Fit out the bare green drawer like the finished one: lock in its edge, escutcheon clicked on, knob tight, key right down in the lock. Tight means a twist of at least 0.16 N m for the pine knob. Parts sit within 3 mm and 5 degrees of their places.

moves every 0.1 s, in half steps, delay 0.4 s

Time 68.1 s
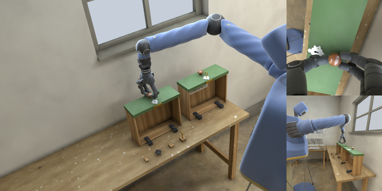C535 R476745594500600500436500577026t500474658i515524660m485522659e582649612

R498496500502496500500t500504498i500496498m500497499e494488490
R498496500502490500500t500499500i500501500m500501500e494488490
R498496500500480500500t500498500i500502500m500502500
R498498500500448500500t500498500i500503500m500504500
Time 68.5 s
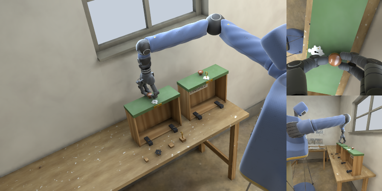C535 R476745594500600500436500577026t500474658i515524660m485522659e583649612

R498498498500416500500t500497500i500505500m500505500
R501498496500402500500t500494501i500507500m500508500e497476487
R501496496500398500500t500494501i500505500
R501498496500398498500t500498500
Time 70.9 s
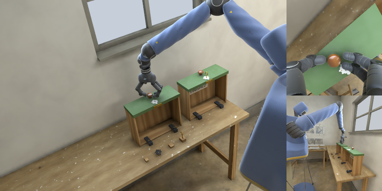C535 R475745595500600500599500484044t500466659i515532660m485532660e580611583

R501498496500402500500e492506498
R501498496500402500500e495508505
R500498498500404500500e495508505
R499498496500404500500e493510503
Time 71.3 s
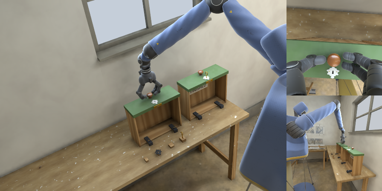C535 R475745595500600500587500549044t500466659i515532660m485532660e578605575

R499496496500404500500e493510503
R501496496500406500500e495508503
R500496498502434500500
R500498498e493508503
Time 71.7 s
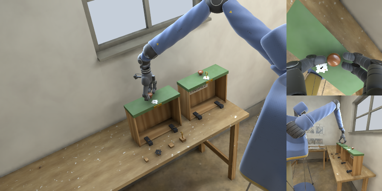C535 R475745595500600500533500595044t500466659i515532660m485532660e578605574

R499498496500496500500
R500498498
R500498498500500500500i500497500m500498501
Rt500508500i500489500m500490501
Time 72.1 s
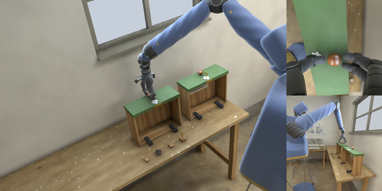C535 R475745595500600500463500593044t500466659i515532660m485532660e578605574

Rt500509500i500488500m500488500
Rt500512500i500488500m500488500
Rt500498500i500500499m500498500
Rt500503497i500495497m500496497
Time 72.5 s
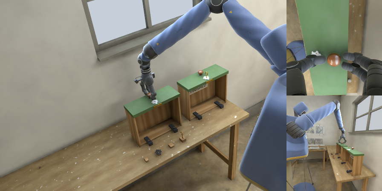C535 R475745595500600500461500592044t500466659i515532660m485532660e578605575

R500500498t500511493i500489494m500490494
Rt500519490i500484492m500485492
R501496496500502500500
R500496498500536500500t500520490i500483492m500485493
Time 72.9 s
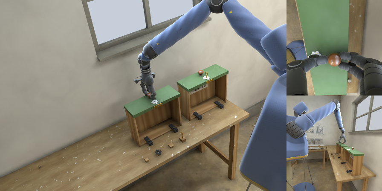C535 R475744595500600500461500592028t500472660i515523662m485523661e578605574

R500496498500578500500
R500496498500600500500m500485493
R500496498500604500500e505546554
R500496500500606498500
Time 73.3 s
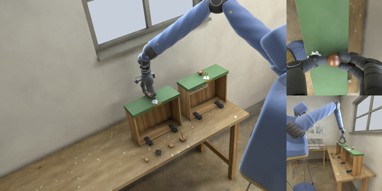C535 R475745595500600500461500592026t500473658i515522660m485521659e578605575

R500496500500608500500
R500496500500608500500
R500496500500608500500
R500496500500608498500
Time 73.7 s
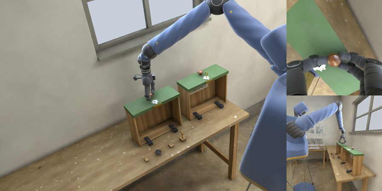C535 R475745595500600500525500597026t500473658i515522660m485520659e581611584

R502496500500608498500
R502496502500608500500
R502496502500608500500e499542531
R503496503500608500500
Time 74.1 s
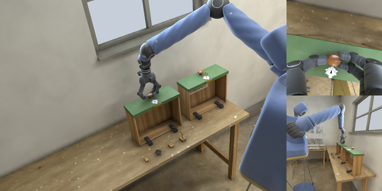C535 R475745594500600500586501550026t500473658i515522660m485520659e582619594

R504496501500606500500
R504496501500604500500
R504496501500604500500e494536517
R504496501500604500500
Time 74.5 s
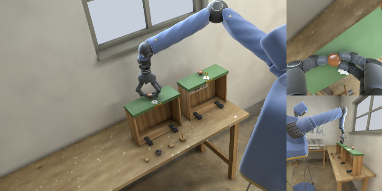C535 R475745594500600500599500483026t500473658i515522660m485520660e583628601

R504496501500602500500
R504496501500602500500
R504496501500604500500e497534514
R504496499500602500500
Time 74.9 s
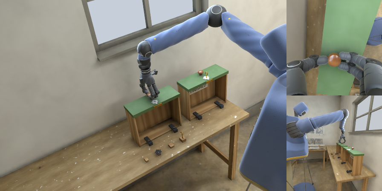C535 R475745594500600500550500414026t500473658i515522660m485521660e583636606

R504496499502602500500
R504496499502600500500e495532511
R502496498500598502500
R503496497500598502500e496522507
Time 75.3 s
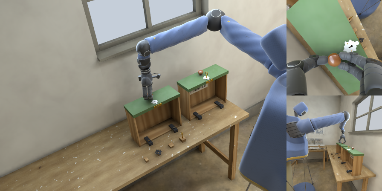C535 R475745595500600500477500403026t500473658i515522660m485521660e583642609

R502496498500598500500e494514501
R502496498500598500500e491504496
R500496498502598500500e495502497
R500496498502598500500e495502497
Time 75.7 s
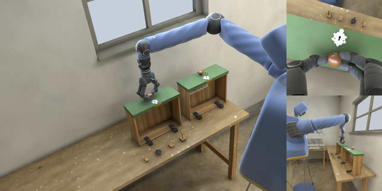C535 R475745595500600500418500443026t500474658i515523660m485521660e583649612

R500496498500598500500e495504497
R500496498500598500500e495504497
R500496498500584500500e497502497
R500496500500548500500
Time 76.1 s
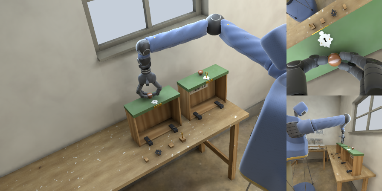C535 R475745595500600500401500512026t500474658i515523660m485521660e583649612

hold
hold
R500498498500500500500
hold
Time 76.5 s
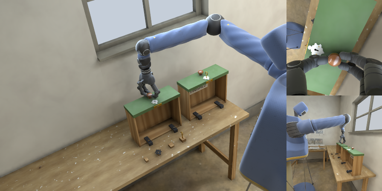C535 R476745595500600500431500572026t500473658i515523660m485521660e582649612

hold
hold
Rt500518491m500485493
R500496498500496500500t500509496i500491497m500493497e497496495
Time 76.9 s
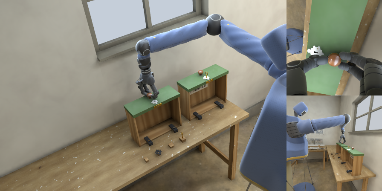C535 R476745595500600500436500577026t500473658i515522660m485521660e582650612

R500496500500494500500t500499500i500499500m500499500e499488494
R500496500500490500500t500499500i500501500m500501500e497490493
R500498498500480500500t500498500i500503500m500503500
R501498496500448500500t500498499i500504499m500504499
R499498496500418500500t500493501i500508499m500510500e496482489
R499498496500402500500t500494500i500508499
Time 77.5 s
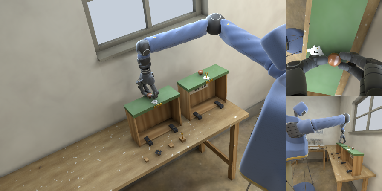C535 R475745595500600500436500577027t500473659i515523660m485521660e582648611

R499496496500398500500t500498500e501476488
R501498496500396500500i500502500
R501496496500396500500i500499501e498472483
R499498496500396500500t500501500i500499500
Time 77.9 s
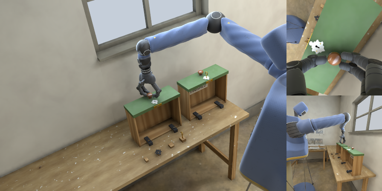C535 R476745595500600500413500550037t500468659i515528660m485526660e583645610

R498498498500398500500i500499500e496470481
R500498498500398500500
R501496496500396500500
R501498496500396500500e495470474
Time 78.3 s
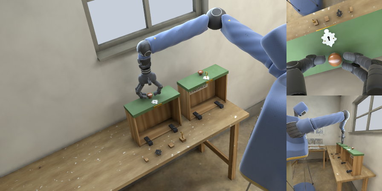C535 R476745595500600500403500476045t500466659i515533660m485532660e583639607

R501498496500394500500
R500496498500392500500
R500496498500392500500e492466470
R499496496500392500500
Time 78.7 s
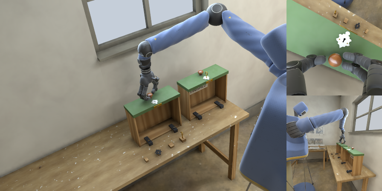C535 R476745595500600500446500416044t500466659i515533660m485532660e583632603

R499496496500392500500
R501498496500392500500e492468463
R500498498500392502500
R500496498500412502500
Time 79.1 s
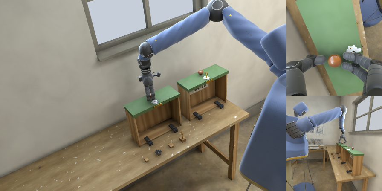C535 R476745595500600500522500402044t500466659i515533660m485532660e582623597

R501496496500454500500
R500498498
hold
hold
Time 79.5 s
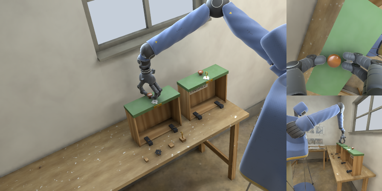C535 R476745595500600500580500440044t500466659i515532660m485532660e581615589

Rt500509500i500492500m500492500
Rt500513500i500488500m500488500
Rt500512500i500488500m500488500
Rt500499498i500500499m500500499
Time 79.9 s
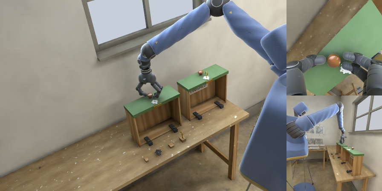C535 R476745595500600500594500466044t500466659i515532660m485532660e581614587

Rt500505495i500498497m500496496
Rt500513492i500493495m500490494
Rt500518490i500488494m500487493
Rt500517491
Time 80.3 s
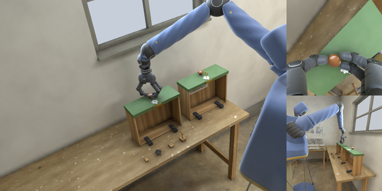C535 R475745595500600500594500466028t500473660i515523660m485524661e581614587

R503494495502514500500t500519491i500488496m500484494
R501494494502542500500e504546546
R503494497500566502500e508568567
R503496497500576502500t500520490i500488494
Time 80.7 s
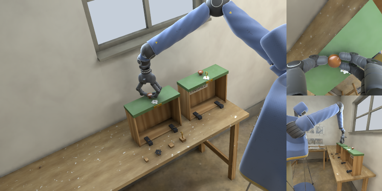C535 R475745595500600500594500466027t500473658i515521658m485523659e581614587

R501496496500576500500
R501496496500576500500
R501496496500572500500
R501496496500558500500
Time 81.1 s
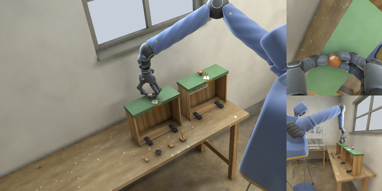C535 R475745595500600500582500442026t500473658i515520658m485523659e583620595

R501496496500548500500
R501496496500546500500
R500496498502544498500e491518504
R500496498502544498500e491504496
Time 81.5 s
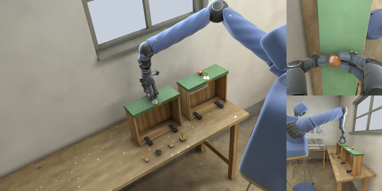C535 R476745595499600500540500408026t500474658i515520658m485523660e583627601

R499496496500544500500
R500496498500544500500e497512503
R500496498500536500500
R498496498500520500500
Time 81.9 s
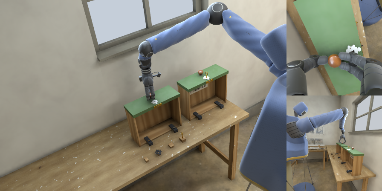C535 R476745595500600500506500400026t500474658i515521658m485524660e583631603

hold
hold
R500498498
hold
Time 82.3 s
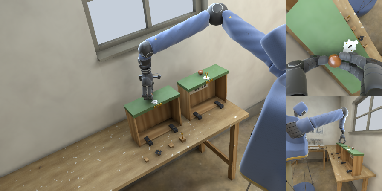C535 R476745595500600500476500403026t500474658i515521658m485524660e583632604

hold
hold
R500498498500500500500
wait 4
R500496498t500509496i500493497m500491497
Rt500499500i500499500m500499500
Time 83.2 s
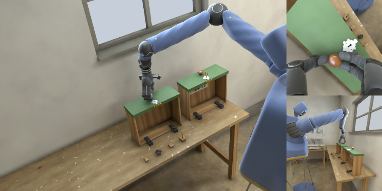C535 R476745595499600499474499403026t500474658i515521658m485524660e584632604

R498494498502502498500t500499500i500501500m500501500
Rt500498500i500502500m500502500
Rt500497499i500503499m500503499
Rt500493500i500508500m500507500
Rt500489505i500515506m500514507
R501498496t500491506i500517509m500511507
Ri500509507m500506505
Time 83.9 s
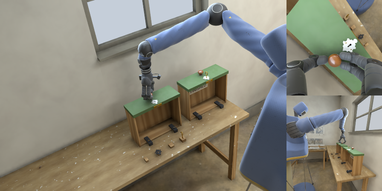C535 R476745595500600500473500404031t500472659i515524659m485527661e583632604

Ri500502502m500501501
hold
hold
hold
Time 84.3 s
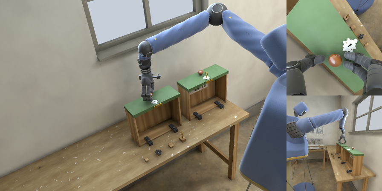C535 R476745595500600500473500404056t500461664i515540666m485539667e583632604

Rt500499501
hold
R501494496
R501484496
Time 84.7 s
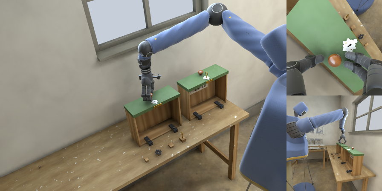C535 R476745595500600500473500404057t500460665i515540667m485539667e583632604

R498468498
R498458498
R501456496
R501462496500500500500
R500470498
R500480498
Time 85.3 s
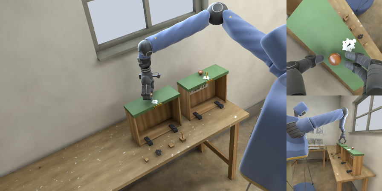C535 R476742595500600500473500404058t500459666i515540667m485539667e584631603

hold
hold
R498496498
hold
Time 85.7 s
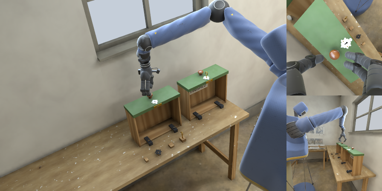C535 R476734595500600500473500404058t500459666i515540667m485539667e585627602

Rt500505507i500491504m500491504
R501498496t500510506
Rt500512505i500491504m500491504
Rt500514502i500495504m500491504
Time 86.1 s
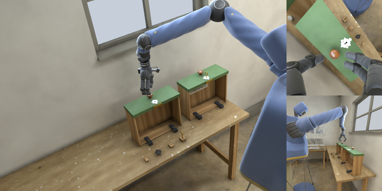C535 R476733595500600500473500404058t500459666i515540667m485539667e585626601

Ri500499504m500491503
Rt500504502i500502504m500491503
Rt500498503i500505504m500496503
Rt500496503i500505504m500501504
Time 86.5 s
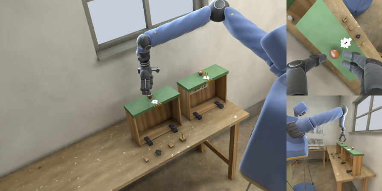C535 R476733595500600500473500404042t500468672i515532671m485532671e585626601

Ri500504502
hold
hold
R519496480
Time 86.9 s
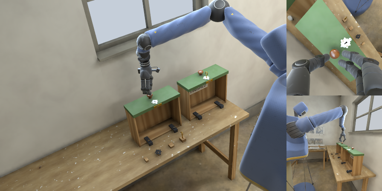C535 R476733595500600500473500404030t500475674i515532675m485523675e585626601

R539496461498500500500e524492513
R557494445
R565494436496500499500e538476512
R568494431495500497500e538466504
R570494431495500497500e537474508
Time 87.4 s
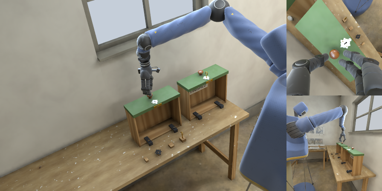C535 R477733594500600500473500404037t500472677i515537678m485525678e586626602

R571496429495500495500e537492518
R572496432493500494500e534500522
R572502434493500496500e532506523
R571516438493498496500e529514527
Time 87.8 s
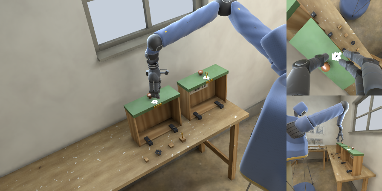C535 R490732581500600498473498404037t500472677i515537678m485525678e595620604

R564540452493498494500e518530531
R553564471493500494500e509560545
R537582490493500494500
R523592505493500496500
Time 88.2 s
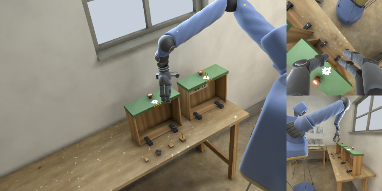C535 R505732567502600495473496404037t500472677i515537678m485525678e604618608

R516594510495500497500
R512594509495500497500
R507592508e485562521
R503592507496500499500e482560517
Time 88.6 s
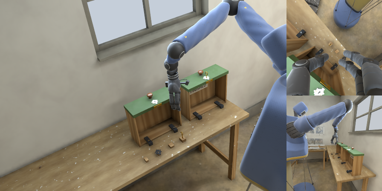C535 R517745561505599491474492404037t500472677i515537678m485525678e606627616

R499586506498500500500e481558514
R499580506498500500500e481558512
R497568503
R498554502
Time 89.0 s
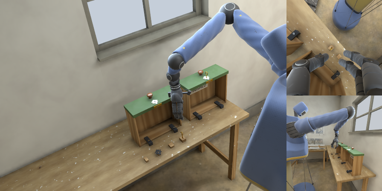C535 R519766564508599487474489404037t500472677i515537678m485525678e604641622

R498540502
R500530500
R500516500
hold
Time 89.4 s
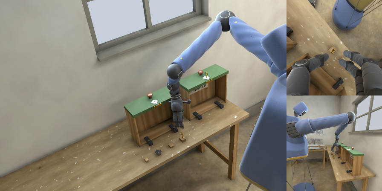C535 R519783565509598485474488404037t500472677i515537678m485525678e600652624

hold
hold
R504514493
R508530490502498502500
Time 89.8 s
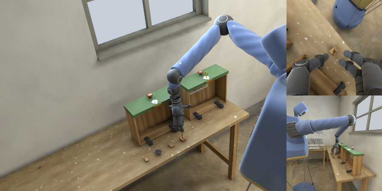C535 R518790566508599485474488404037t500472677i515537678m485525678e598658625

R511540488e493524503
R508536490502500502500
R504530491
R502524492
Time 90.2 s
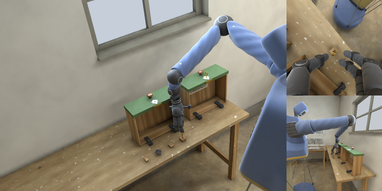C535 R519791566508599485474488404037t500472677i515537678m485525678e598658625

R501512496
hold
hold
hold
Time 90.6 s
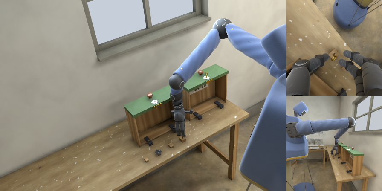C535 R520800564507599486475488404037t500472677i515537678m485525678e597663626

Rt500511500m500490500
Rt500520498m500484497
Rt500520497m500483496
Rt500513497m500487496
hold
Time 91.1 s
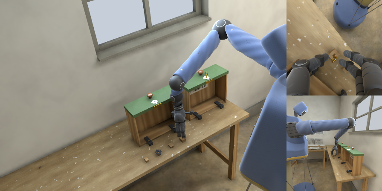C535 R520801564507599486474488404037t500472677i515537678m485525678e596664626

Rt500506497m500490496
Rt500508496m500485494
Rt500510495m500482491
Rt500511495m500481490
